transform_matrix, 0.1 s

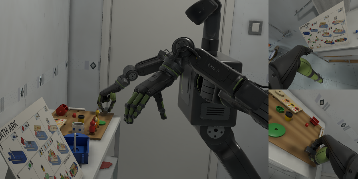R 379 -532 43, 4 -1 -100, 99 -16 4, 14, tips 16 31 124, 23 60 125, 7 60 125, -10 40 62, -21 40 56. L 295 399 269, 0 1 -100, -94 -35 0, 96, tips 15 12 123, 21 -106 124, 4 -106 125, -13 -107 122, -28 -104 102. Base. Camera 456 1646 613, -10 -97 -21, -99 8 6
right matrix: 0.159 0.986 0.038 0.379 0.987 -0.159 -0.014 -0.532 -0.007 0.040 -0.999 0.043; gripper: 0.014; thumb: 0.016 0.031 0.124; index: 0.023 0.060 0.125; middle: 0.007 0.060 0.125; ring: -0.010 0.040 0.062; little: -0.021 0.040 0.056
left matrix: 0.346 -0.938 -0.005 0.295 -0.938 -0.346 0.005 0.399 -0.007 0.003 -1.000 0.269; gripper: 0.096; thumb: 0.015 0.012 0.123; index: 0.021 -0.106 0.124; middle: 0.004 -0.106 0.125; ring: -0.013 -0.107 0.122; little: -0.028 -0.104 0.102
base: 0.000 0.000 0.000

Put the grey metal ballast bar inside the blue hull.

right matrix: 0.154 0.987 0.039 0.390 0.988 -0.154 -0.013 -0.510 -0.007 0.041 -0.999 0.083; gripper: 0.000; thumb: 0.018 0.058 0.114; index: 0.021 0.047 0.120; middle: 0.006 0.047 0.119; ring: -0.010 0.040 0.059; little: -0.021 0.040 0.054
left matrix: 0.346 -0.938 -0.004 0.295 -0.938 -0.346 0.005 0.400 -0.006 0.002 -1.000 0.269
